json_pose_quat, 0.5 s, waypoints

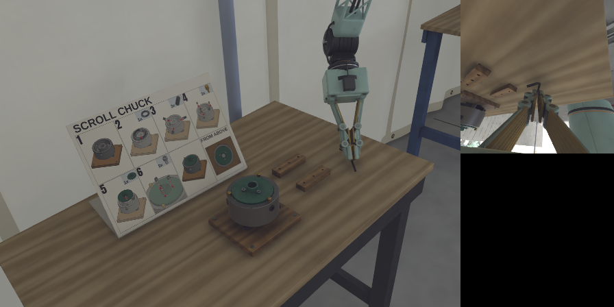R 42 -558 903, 48 52 -71, -74 68 0, 4. Camera 922 -4 1597, -52 -65 -56, -75 66 -8
{"arm": {"position": [0.042, -0.558, 0.903], "rotation": [0.351, -0.373, 0.845, 0.153], "gripper": 0.004}}

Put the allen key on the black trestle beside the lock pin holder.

{"arm": {"position": [0.043, -0.559, 0.888], "rotation": [0.349, -0.382, 0.841, 0.159], "gripper": 0.000}}
